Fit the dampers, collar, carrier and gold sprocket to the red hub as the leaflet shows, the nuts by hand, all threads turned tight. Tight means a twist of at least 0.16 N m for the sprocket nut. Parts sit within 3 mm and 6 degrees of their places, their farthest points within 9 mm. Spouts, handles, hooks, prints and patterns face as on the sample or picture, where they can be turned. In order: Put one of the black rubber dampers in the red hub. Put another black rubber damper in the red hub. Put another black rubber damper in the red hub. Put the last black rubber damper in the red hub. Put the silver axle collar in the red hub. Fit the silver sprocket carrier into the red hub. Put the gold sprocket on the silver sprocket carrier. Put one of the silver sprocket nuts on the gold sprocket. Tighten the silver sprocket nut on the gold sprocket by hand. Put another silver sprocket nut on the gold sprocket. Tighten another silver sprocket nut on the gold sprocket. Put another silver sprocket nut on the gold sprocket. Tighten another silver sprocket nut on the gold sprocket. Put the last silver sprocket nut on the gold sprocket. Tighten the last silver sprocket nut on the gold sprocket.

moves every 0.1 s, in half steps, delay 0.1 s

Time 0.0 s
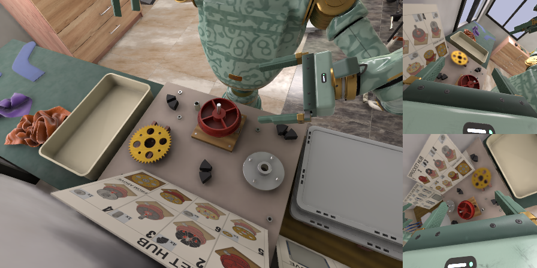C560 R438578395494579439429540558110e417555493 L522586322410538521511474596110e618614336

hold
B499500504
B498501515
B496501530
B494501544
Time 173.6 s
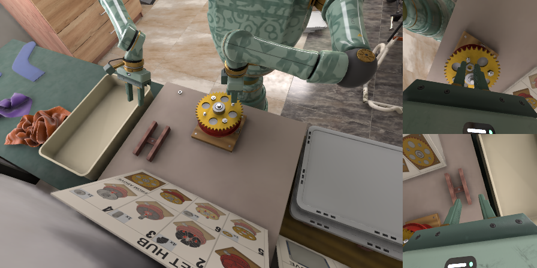C560 R423645370477590462413499550041e411580456 L513646367501600500490500400018e581597346

L489526504
L500518500
L502506500
hold
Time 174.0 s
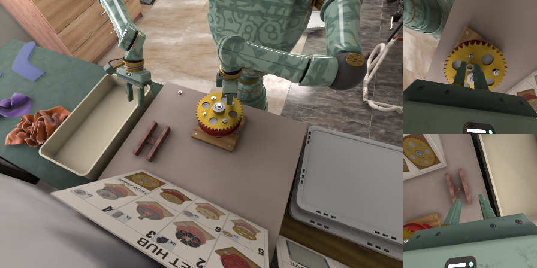C560 R423645369477590462413499550041e411580456 L511649367500600500490500400018e580599347

hold
L512506500
L521512498
L517514497
L508514500
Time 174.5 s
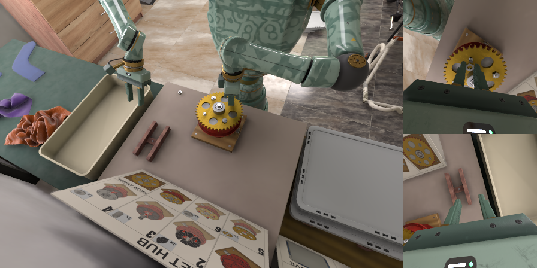C560 R423645369477590462413499550041e411580456 L514651367500600500490500400018e583601347

L504514501
L502512500
L502508500
hold
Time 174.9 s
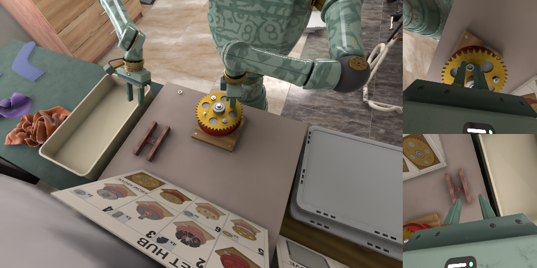C560 R423644370477590462413499550041e411580456 L515653367500600500490500400018e583602347

hold
L502506500500530500500
L502504500500562500500
L502504500500590500500
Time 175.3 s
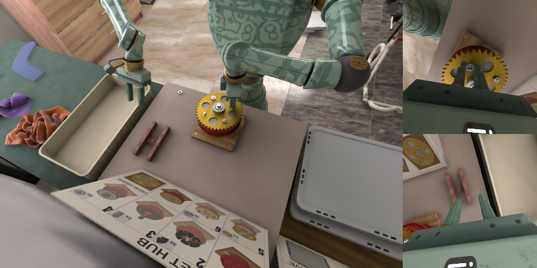C560 R423645370477590462413499550041e411580456 L515653367500600500468500405018e583600346

L502506500500606500500
L502506500498614500500
L502506500498620500500
L500506500500618500500
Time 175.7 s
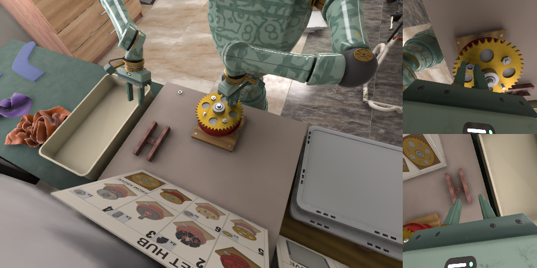C560 R423645370477590462413499550041e411580456 L515653367500600500414500449018e583594346

L500506500500616500500
L500506500498616500500
L500506500498620500500
L500506500500620500500
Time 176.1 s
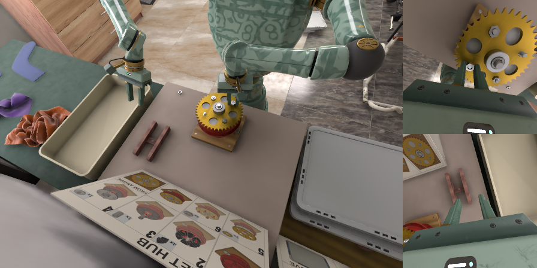C560 R423644370477590462413499550041e411580456 L515653367500600500410500543018e582587346

L500506500500620500500
L500506500498618500500
L498508500498618500500
L498508502500618500500
